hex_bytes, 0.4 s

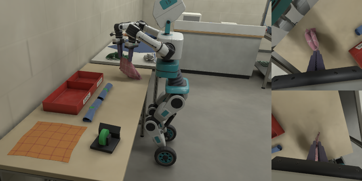R -108 604 2040, 10 99 -9, 67 0 74, 9. L -20 609 1957, -6 100 6, -67 0 -75, 2. Base. Camera 770, 2 42 91, 100 -5 0

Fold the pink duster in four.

9FE7BC957800800800F2B66083A9C3800800800FFF800800800
